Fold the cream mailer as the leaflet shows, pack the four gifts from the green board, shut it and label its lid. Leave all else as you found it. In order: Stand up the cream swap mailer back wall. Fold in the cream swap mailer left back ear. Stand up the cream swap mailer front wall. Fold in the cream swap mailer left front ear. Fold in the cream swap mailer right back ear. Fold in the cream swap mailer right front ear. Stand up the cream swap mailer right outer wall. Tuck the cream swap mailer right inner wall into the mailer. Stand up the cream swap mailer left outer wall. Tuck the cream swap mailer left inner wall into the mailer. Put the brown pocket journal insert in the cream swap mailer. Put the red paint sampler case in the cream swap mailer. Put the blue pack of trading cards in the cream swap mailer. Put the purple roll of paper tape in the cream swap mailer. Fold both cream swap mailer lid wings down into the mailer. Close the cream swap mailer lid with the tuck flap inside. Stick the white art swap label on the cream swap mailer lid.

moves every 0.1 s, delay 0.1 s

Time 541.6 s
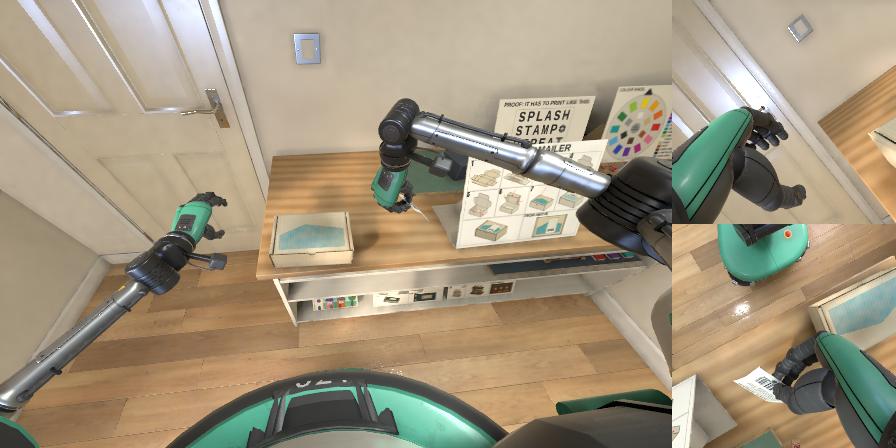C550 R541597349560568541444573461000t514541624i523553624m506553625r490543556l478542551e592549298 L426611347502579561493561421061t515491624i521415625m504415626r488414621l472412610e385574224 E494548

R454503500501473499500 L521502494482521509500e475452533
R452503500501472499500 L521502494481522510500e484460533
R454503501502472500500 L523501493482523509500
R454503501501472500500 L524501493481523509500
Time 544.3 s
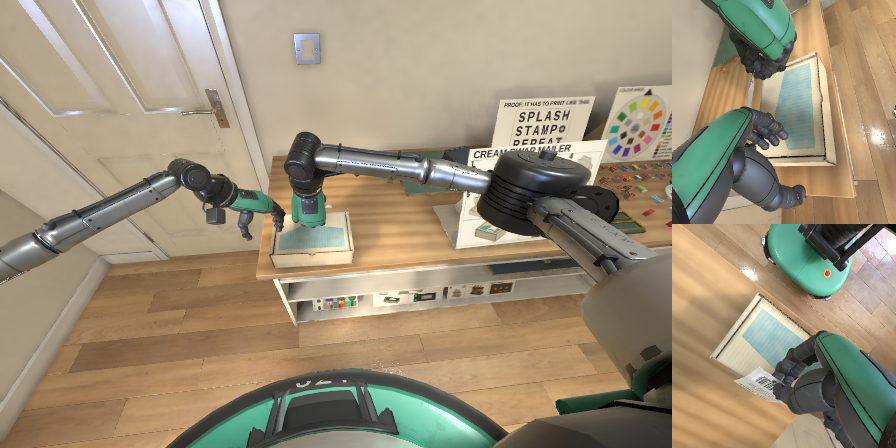C550 R488607352492564576504577436000t514541624i523553624m506553625r490543556l478542551e566552306 L455615340491599494412489453062t515491624i521415625m504415626r488414621l472412610e390559265 E494548

R501516487502499501500 L507498510498514501500
R501515485504499501500 L507498511498514501500
R501515485505500500500 L507498511497513502500
R501517485505500500500 L506498510498512502500
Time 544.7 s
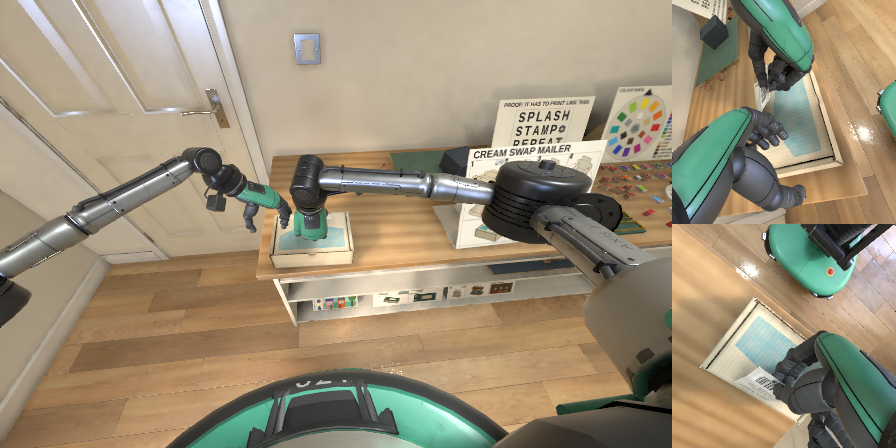C550 R489614346491559580504580441000t514541624i523553624m506553625r490543556l478542551e568556305 L458614345487599492405486473062t515491624i521415625m504415626r488414621l472412610e397560272 E494548

R501517486504500500500 L505498508498511501500
R501517488 L504498506499508501500
R500516491499500500500 L503499504499506501500
R500510494498500500500 L502499502
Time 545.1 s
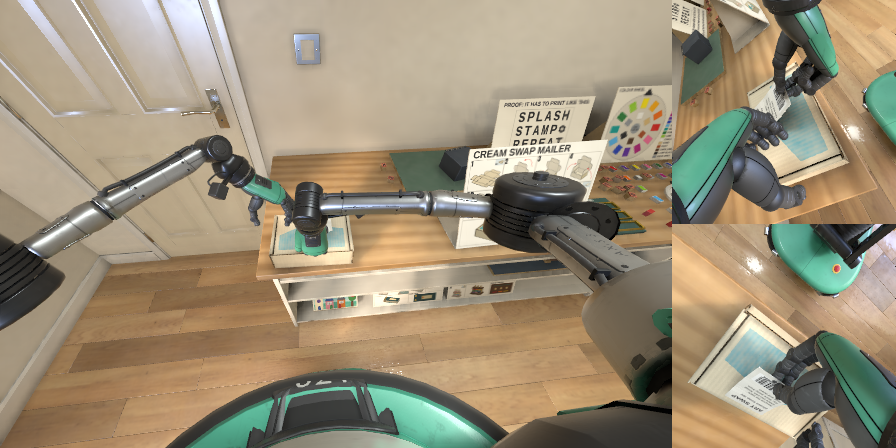C550 R489620342491558581504582442000t514541624i523553624m506553625r490543556l478542551e569559304 L459613347486599492403484484062t515491624i521415625m504415626r488414621l472412610e402559277 E494548

hold
R500500499
hold
hold
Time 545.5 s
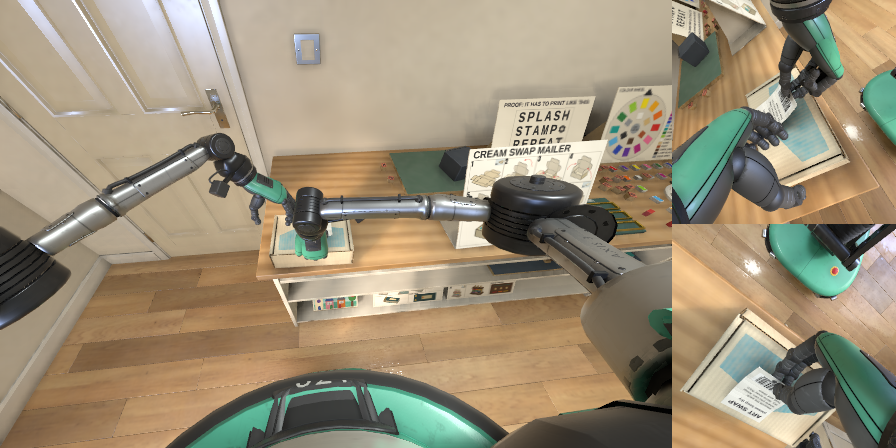C550 R489621341491559580504581441000t514541624i523553624m506553625r490543556l478542551e569560303 L459613347485599492402484485062t515491624i521415625m504415626r488414621l472412610e402559277 E494548

L512501505
L525502511
L538502517
L543503519
